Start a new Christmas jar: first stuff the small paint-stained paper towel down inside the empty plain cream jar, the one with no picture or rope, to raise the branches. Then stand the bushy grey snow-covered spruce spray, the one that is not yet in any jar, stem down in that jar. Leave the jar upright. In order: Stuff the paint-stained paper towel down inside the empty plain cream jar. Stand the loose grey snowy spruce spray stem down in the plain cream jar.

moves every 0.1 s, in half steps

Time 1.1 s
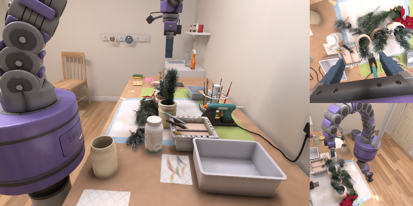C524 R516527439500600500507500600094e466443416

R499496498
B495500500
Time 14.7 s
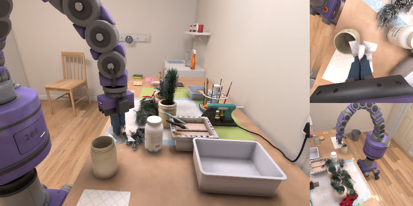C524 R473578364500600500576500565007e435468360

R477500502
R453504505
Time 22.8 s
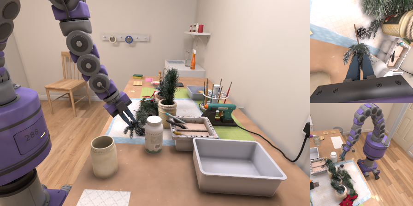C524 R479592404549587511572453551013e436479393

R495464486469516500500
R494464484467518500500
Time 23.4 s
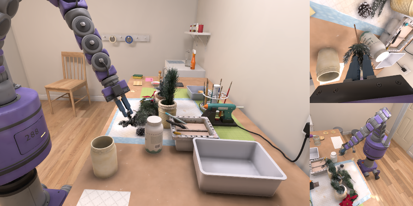C524 R476579396547583471582471550013e420475429

R489460468468520498500
R488470472468520498500
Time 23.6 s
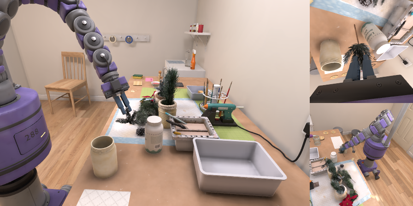C524 R475575393545579458585476547013e414478438

R488476474469518500500
R488476474469518500500
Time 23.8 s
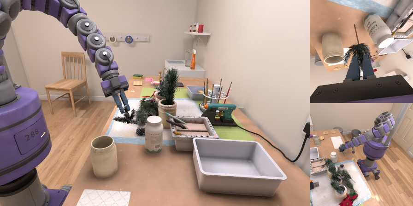C524 R474572390542573446588481544013e410484444

R486474474467518500500
R485474471467518500500
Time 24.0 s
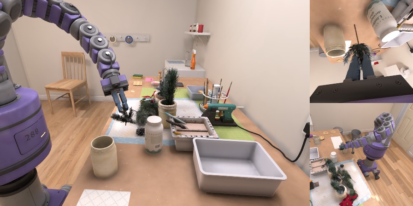C524 R473570388540568438590485541013e406490449

R486472472469518500500
R487470470469518500500e523514508
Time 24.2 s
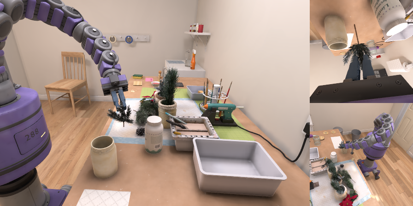C524 R472567385533557425593491535013e407493450

R486466472468518498500e524510510
R486466474468518498500e524516504
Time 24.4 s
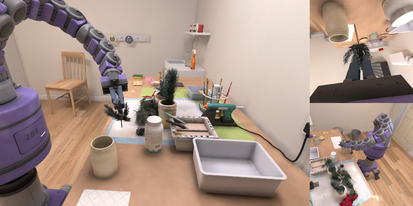C524 R471563382530548417595494530013e409494451

R486470474471516499500e527522501
R489462477473518499500e530510495
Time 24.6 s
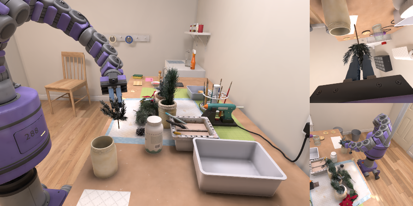C524 R469560379524538411597497525013e411497451

R491470479478514499500e524508496
R490480481482510499500e517512496
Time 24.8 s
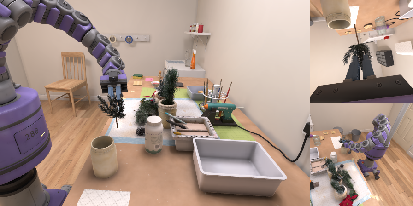C524 R468558377520531407598498521013e414497451

hold
R497496497
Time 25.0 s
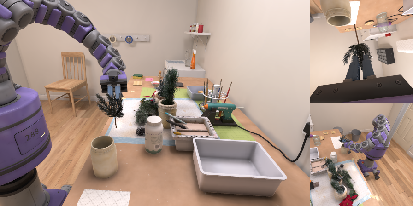C524 R468557376519529406598498519013e415498451

hold
hold
R499498498
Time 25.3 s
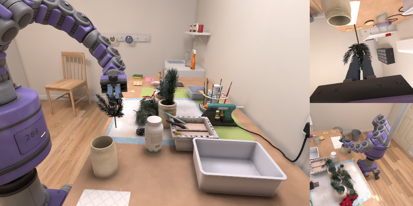C524 R468557376519529406598499519013e415498451

hold
R490502489
